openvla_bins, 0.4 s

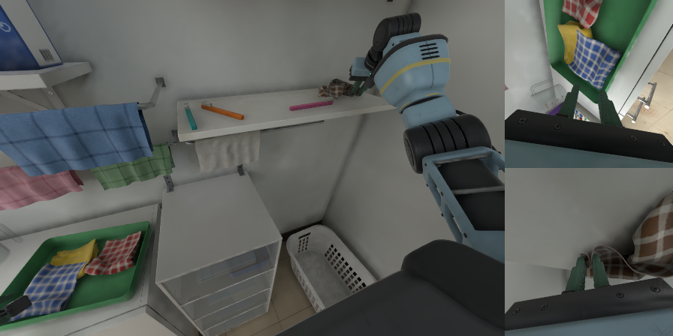R 385 -282 618, 14 26 95, -97 -15 18, 14. L -559 317 375, -46 32 83, 18 95 -27, 34. Base. Head -20 37. Camera 1406, 0 -80 -60

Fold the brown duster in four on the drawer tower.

124 127 129 129 129 127 11 128 128 128 128 128 128 78 128 128 128 128 128
